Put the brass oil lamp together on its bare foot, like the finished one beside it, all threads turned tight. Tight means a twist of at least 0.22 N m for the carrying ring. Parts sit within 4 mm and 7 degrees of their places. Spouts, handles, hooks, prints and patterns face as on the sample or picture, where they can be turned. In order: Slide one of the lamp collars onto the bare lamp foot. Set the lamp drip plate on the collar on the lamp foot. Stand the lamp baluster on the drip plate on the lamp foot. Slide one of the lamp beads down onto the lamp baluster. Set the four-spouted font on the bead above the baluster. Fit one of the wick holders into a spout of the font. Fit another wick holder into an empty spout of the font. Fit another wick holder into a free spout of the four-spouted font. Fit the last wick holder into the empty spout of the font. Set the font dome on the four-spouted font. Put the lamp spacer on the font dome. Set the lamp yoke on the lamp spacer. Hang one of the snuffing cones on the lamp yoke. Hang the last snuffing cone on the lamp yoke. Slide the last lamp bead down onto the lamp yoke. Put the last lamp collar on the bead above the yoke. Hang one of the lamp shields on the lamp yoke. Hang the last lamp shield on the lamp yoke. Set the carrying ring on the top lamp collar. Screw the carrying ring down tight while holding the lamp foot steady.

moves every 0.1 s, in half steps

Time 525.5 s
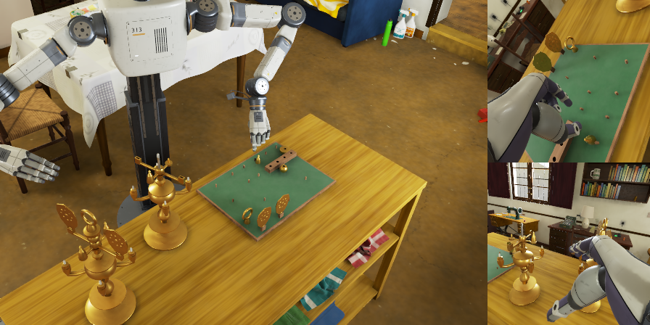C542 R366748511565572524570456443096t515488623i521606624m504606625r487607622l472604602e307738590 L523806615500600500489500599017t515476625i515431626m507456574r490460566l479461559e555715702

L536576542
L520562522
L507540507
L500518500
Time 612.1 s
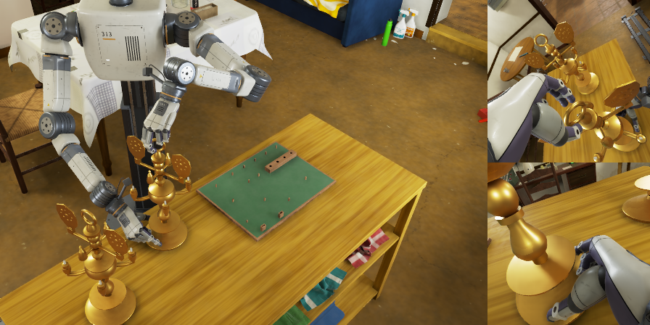C542 R438832524575564517523499403069t515488623i515600625m506543575r490540566l478539560e344777597 L446734526500600500550500587037t515479624i524427625m507426625r490459566l478461559e516723592

Lt500497500i500504500m500505500
Rt496506500 Lt500499500i499500500m500501500
Rt496505500 Lt501491499i499503500m500504499r500500499l501500499
Lt500498500i500501500m500501500r500500501l501500500
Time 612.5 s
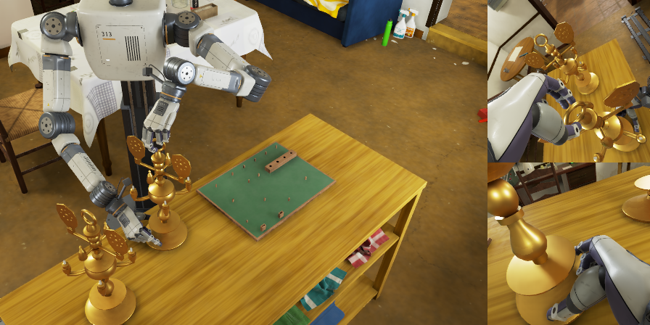C542 R438832524575564518523499403067t516489622i516600625m506543575r490540566l478539560e344777597 L446734526500600500550500587028t515475624i523431625m506431625r490459565l479461559e516723592

Lt500494499i500504499m500504499r500500499
Lt499502500i501500500m500499500r500500501
Rt495504500i498492501 L502500498500502500500t499502501
L502500498500506500500t500503501
L502500496500508500500
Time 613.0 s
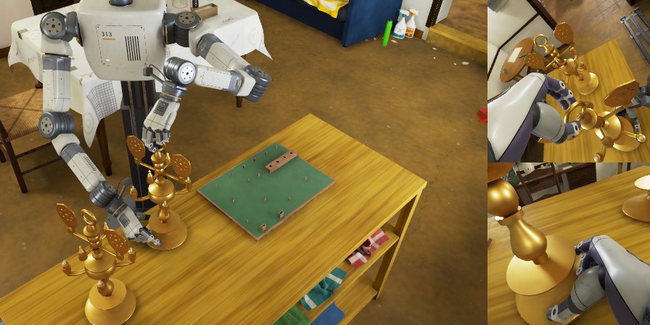C542 R438832524575564518523499403067t516489622i516600625m506543575r490540566l478539560e344777597 L446734526500600500551500586026t515474624i524433625m506432625r490460566l479461559e517723592

Rt494504501 L500502496500508500500
L500502498500508500500
L500502498500508500500
L502502498500508500500
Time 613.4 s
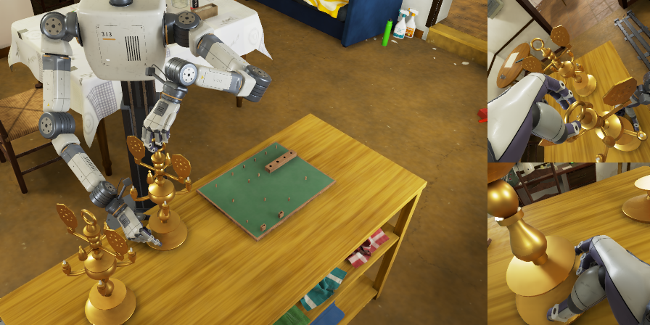C542 R438832524575564517523499403067t515489622i515599625m506543575r490540566l478539560e344776597 L446734526500600500556500583027t515474624i524433625m506432625r490460566l479461559e517723592

L500502498500510502500
L500500496500520502500
L500500496500530500500
L500502496502536500500
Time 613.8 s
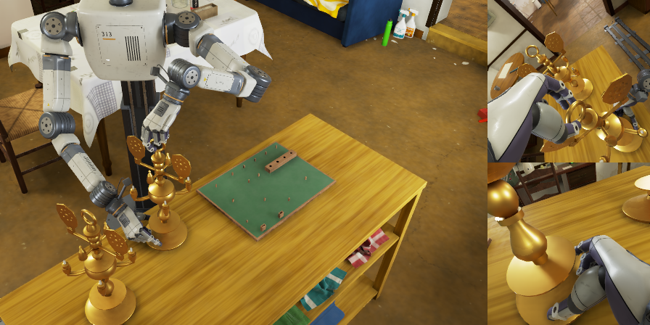C542 R438832524575564518523500403067t515489623i515599625m506543575r490540566l478539560e344776597 L446734526500600499566501575027t515474624i524432625m506432625r490460566l479461559e516723592

L500502496502538500500
L500502496500538500500
L500502498500536500500t499500500
L500502498500536500500
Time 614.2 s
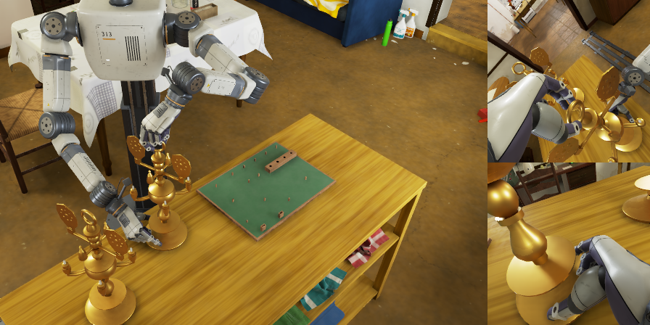C542 R438832524575564518523500403067t515489623i515599625m506543575r490540566l478539560e344776597 L445734526500600500583500556027t516474625i524432625m506432625r490460566l479461559e515724591

L500502496500538500500t498500500
L500502496500538500500
L498502496500536500500i499500500
L500502496500536500500
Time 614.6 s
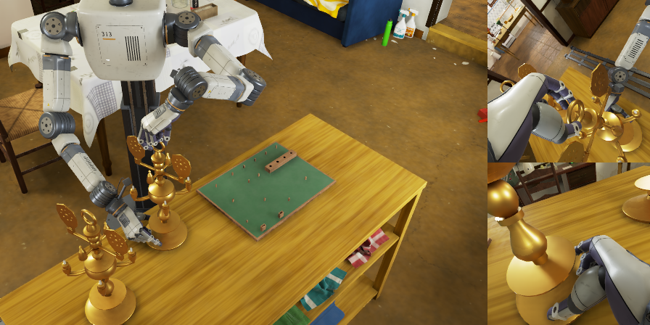C542 R438832524575564518523500403067t515489623i515599625m506543575r490540566l478539560e344776597 L445734526500600500595500533028t516475625i524432625m506432625r490460566l479461559e512724588

L500502496500538500500
L498500496500538500500
L498500496500538500500t498499499e480486482
L498502496500536500500i501500500
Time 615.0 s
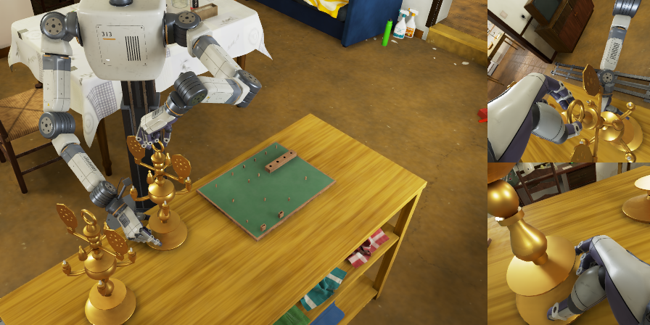C542 R438832524575564518523500403067t515489623i515599625m506543575r490540566l478539560e344776597 L445734526500600500600500507029t516476625i523432625m506432625r490460566l479461559e507723585

L500502496500536500500
L498502498500538500500t497498499
L498502498500538498500t498494499i500502500m500502500r500500499
Ri499492502 L498502498500538498500t499487498i499506499m500505499r500500497l500500498
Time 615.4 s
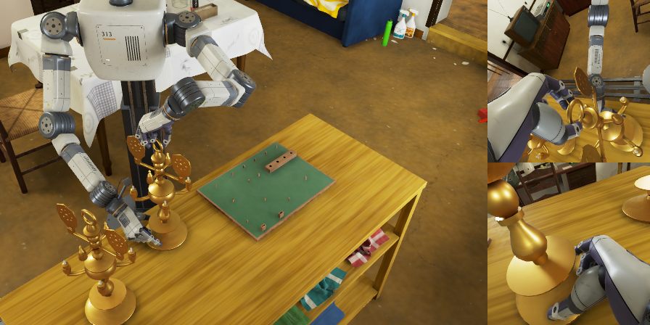C542 R438832524575564518523499403067t515489623i515599625m506543575r490540566l478539560e344776597 L445734526500600499598500482029t517476624i524431625m506432625r490460566l479461559e503721581

L500500498502534500500t500480495i499510498m499508497
L500502498502522500500t499481495r500500497l501500497
Lt497488497i500508498m500503499r500500497
Ri499493501 Lt496496499i500504499m500498501r500500497l501500498
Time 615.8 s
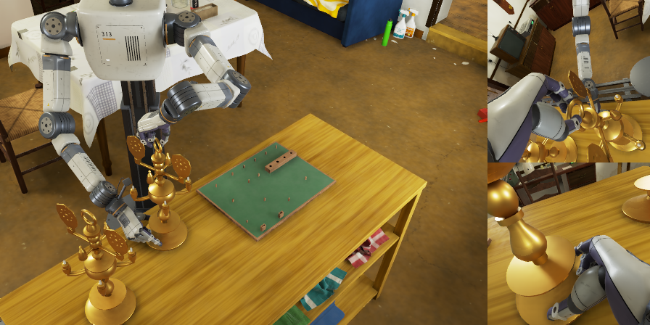C542 R438832524575564517523499403066t515489623i515598626m506543575r490540566l478539560e344776597 L445734526500600500594500467014t520466623i523434625m506440622r490460562l479460556e499720579

Ri499494501 Lt495500500i501502499m500496502r500500497l500500498
Lt495503501i501500500m500495502r500500497l500500498
Lt495503500r500499498l500499498
Lm500498501l500499500
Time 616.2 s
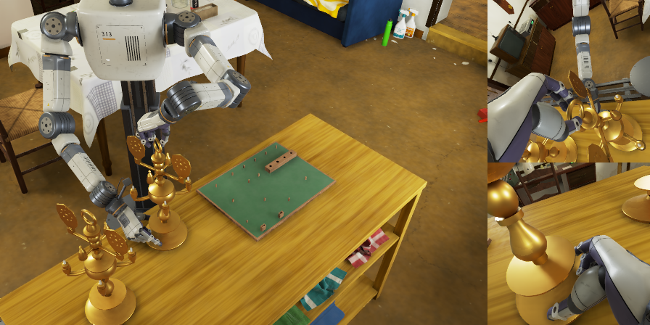C542 R438832524575564517523499403066t515489623i516599626m506543575r490540566l478539560e344776597 L444734526500600500594500467019t520469624i523434625m506435624r490460559l479460554e499720579

Ri498494501 Lt496502500m500498500r500499501l500500501
Ri498495501 Lt496503500i501499500r500500502l500500502
Lr500500503l500501502
L500500498500508500500r500500503l501501502
L498500498500522500500l501501502e491480493
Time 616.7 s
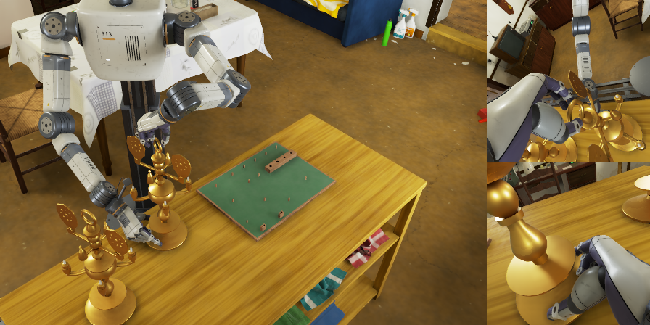C542 R438832524575564518523500403066t515489623i515599626m506543575r490540566l478539560e344776597 L444734526500600500594500465024t519472623i523433625m506433624r490459562l479461556e499720579

L498500500500534500500t496497500i500503500m500503500e485466486
Ri498496500 L498500500500540500500t495494500i500505500m500504500r500500499l500499499e481464486
L500500500500536500500t495491499i500506499m500504500r500500497l500499498e481472488
Ri498497500 Lt494493499i501505499l500500498
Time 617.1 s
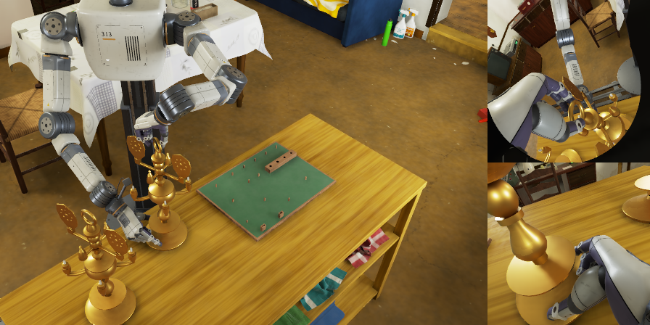C542 R438832524575564518523500403067t515489623i515599625m506543575r490540566l478539560e344777597 L444734526500600500584500445024t524473625i522432626m506437624r490459562l479460556e496714576

Lt492495499m501500500r499499498l500499498
Ri499495501 Lt491496499i501504499m500499500
Lm500498500r500500501l500500501
Ri499494501 Lt491497499
Lr500501502l501501502
Ri499493502 Li502503499r500500502
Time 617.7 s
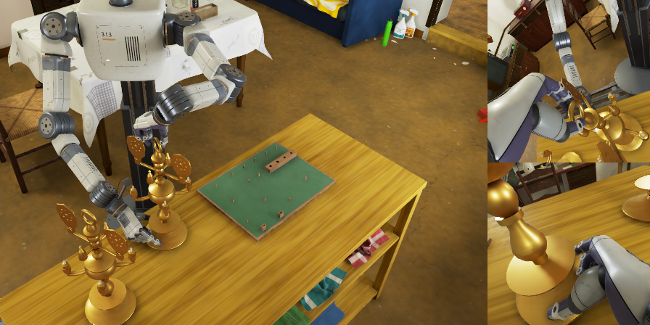C542 R438832524575564518523500403067t516489623i516599625m506543575r490540566l478539560e344777597 L444734526500600500582500443025t524474624i522432626m506436624r490459561l478460556e496713576

Lt491497500r500500502l501500502
Ri499492502
Lm500499501r500500501l500500501
Rt494503500i498494501 Lt492497499
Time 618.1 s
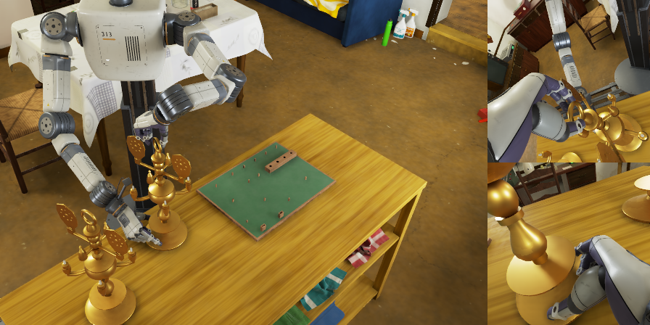C542 R438832524575564517523499403066t515490623i516598626m506543575r490540566l478539560e344777597 L444734527500600500582500443028t522475625i524429626m506435625r490459563l479460557e496713576

Lr500500501
Ri498495501 Ll500500501
Ri498496500
Rt494503500 L501502494500502500500
Ri499497500
hold
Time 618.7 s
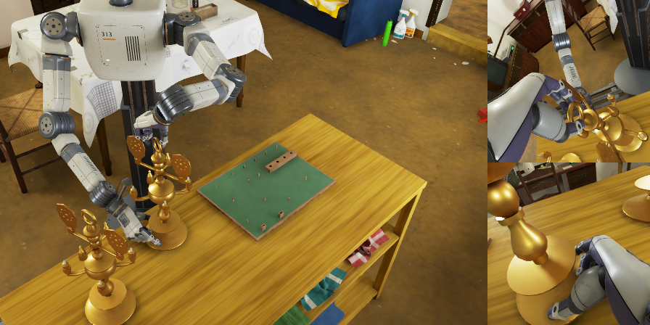C542 R438832524575564518524500403066t515490623i515600625m506543575r490540566l478539560e344777597 L444734527500600500582500442028t522475625i524429626m506434625r490459564l478460558e495713576

Ri499496501
Ri499495501
hold
Ri499494501
L503502494500490500500t493499500i500504500m500498500r500501501e512490503
Ri499493502 L503502492500476500500t493504500i500499500m500493500e527490513
L503502492500464500500t493508500i500494500m500489500r500500501l500501501e536490518
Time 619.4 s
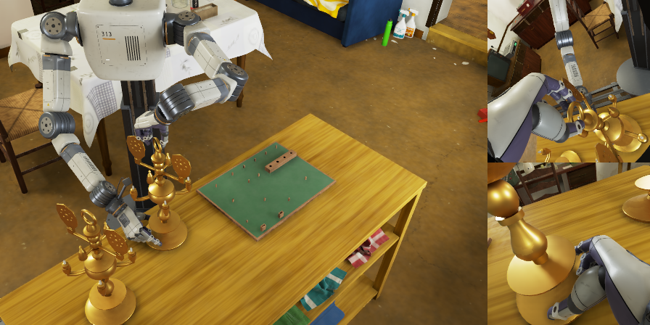C542 R438832524575564518523500403066t515490623i515599625m506543575r490540566l478539560e344776597 L444734527500600500586500448030t521475625i524428626m506432625r490460565l478460558e498712577

L503504494500460500500t494509499i500493499m500490500r500500501
L503502494500460500500t495508499
Ri499494501 L502502496500460500500t499504500
R500506504i499496500 L502500496500460500500t500501500
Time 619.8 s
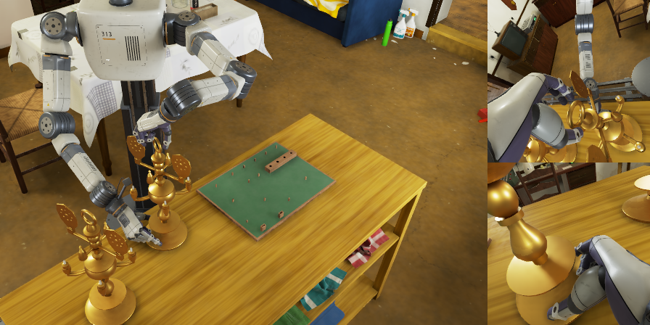C542 R438832524575564518523500403066t515490623i515598626m506543575r490540566l478539560e344776597 L444734526500600500596500473049t514485624i524422625m506422626r490460566l478461559e505712581

R500500504 L502502498500460500500
R492490501t495503500i499497500 L504502498500460502500
R480478498 L502502498500460502500
R453468489 L500486500500470500500
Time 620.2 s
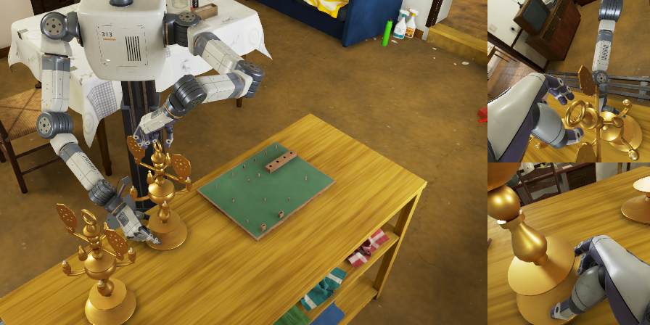C542 R436830524574564518523500403062t511492623i515596626m506543575r490540566l478539560e341776597 L445734526500600500600500501048t515485624i524422625m506422626r490460566l478461559e511714586

R427458484t503497500i500507499 L498466500
R405454481498498500500t505496500i501509498 L498442504500496500500
R399448487496496500500t504496500i501507498 L499428510500496500500
R410450494494496499500e415480507 L504436537500490500500
